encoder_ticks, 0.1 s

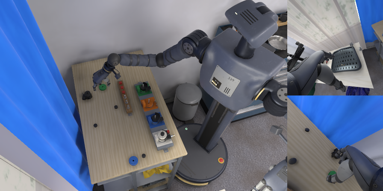R joints -2 35 31 96 34 -74 -8, 453 -569 92, -1 -6 -100, 96 -27 1, 50, tips 15 2 124, 15 91 126, 7 43 74, -10 40 66, -21 39 60. L joints 79 96 -47 134 90 -83 39, 380 360 400, 0 0 -100, -100 0 0, 96, tips 15 12 123, 21 -106 124, 4 -106 125, -13 -107 122, -28 -104 102. Torso joints 845. Base. Camera 809 235 1199, -38 -43 -82, -75 66 0
2031,2447,2396,3146,2437,1210,1961,50,15,2,124,15,91,126,7,43,74,-10,40,66,-21,39,60,2946,3140,1513,3568,3070,1100,2496,96,15,12,123,21,-106,124,4,-106,125,-13,-107,122,-28,-104,102,845,0,0,2048

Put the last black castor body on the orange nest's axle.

2106,2441,2364,3085,2347,1214,2054,50,15,2,124,15,91,126,7,43,74,-10,40,66,-21,39,60,2945,3141,1513,3567,3070,1100,2496,96,15,12,123,21,-106,124,4,-106,125,-13,-107,122,-28,-104,102,845,0,0,2048
